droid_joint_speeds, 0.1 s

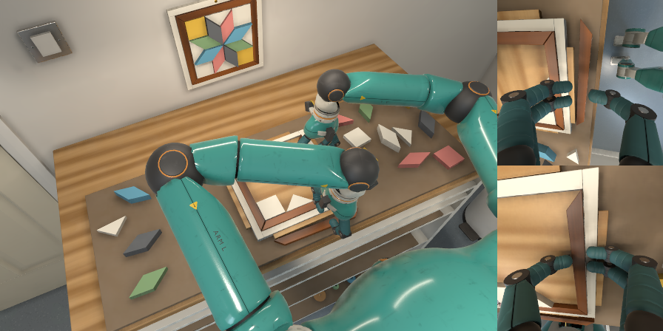R joints 105 51 -62 96 -88 92 -22, 521 -74 27, 0 12 -99, 0 -99 -12, 19, tips 0 -19 130, 12 16 131, -12 16 131. L joints 131 43 -78 129 -81 84 -67, 327 -2 65, 15 0 -99, -99 4 -15, 21, tips 0 20 129, 12 -18 131, -12 -18 131. Torso joints 390. Base. Camera 42 270 778, 56 -18 -81, -39 -92 -6

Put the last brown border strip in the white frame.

[0.06, 0.01, 0.03, -0.01, 0.06, 0.06, 0.01, 0.85, 0.000, 0.017, 0.000, 0.000, 0.000, 0.000, 0.000, 0.000, 0.000, 0.00, 0.00, 0.00, 0.00, 0.00, 0.00, 0.00, 0.84, 0.000, 0.000, 0.000, 0.000, 0.000, 0.000, 0.000, 0.000, 0.000, 0.000, 0.000, 0.000, 0.00]
